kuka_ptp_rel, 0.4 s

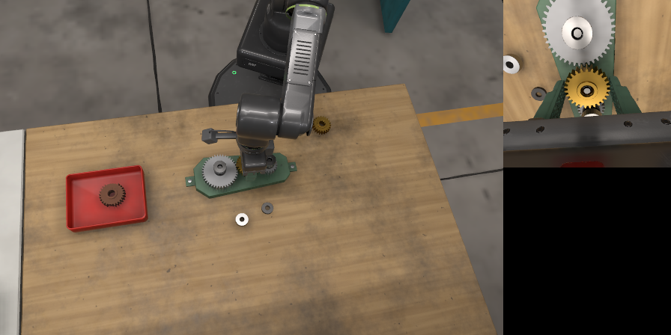R joints -10 35 75 0 70 -103, 592 30 63, 0 0 -100, -91 -41 0, 57. Torso joints 345. Base. Camera 952 85 929, -38 -5 -92, -29 96 7

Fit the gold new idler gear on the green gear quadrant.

PTP_REL {A1 -0.03, A2 0.61, A3 0.83, A4 0.00, A5 -1.44, A6 0.03}
GRIP(47.4)
